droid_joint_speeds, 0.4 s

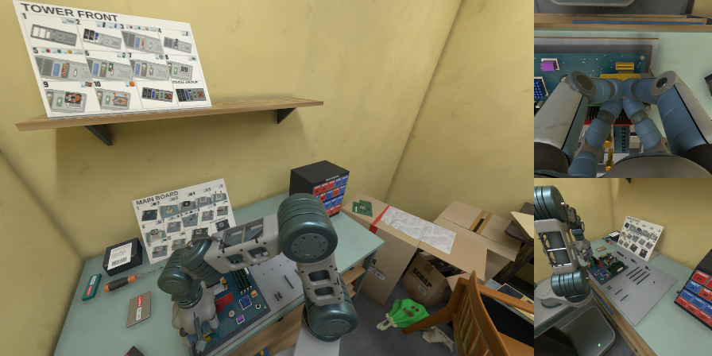R joints 55 -115 11 113 -1 56 15, 323 160 112, -1 0 -100, 70 72 -1, 0, tips 0 -9 156, 9 0 157, 0 10 156, -10 0 156. Torso joints 590. Base. Camera 19 118 740, 76 -44 -48, -50 -87 0

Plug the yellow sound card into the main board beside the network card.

[0.00, -0.06, 0.01, 0.07, 0.07, -0.10, 0.03, 1.00, 0.000, 0.000, -0.003, 0.000, 0.000, 0.000, 0.000, 0.000, 0.000, 0.000, 0.000, 0.000, 0.000, 0.000, 0.000, 0.000]
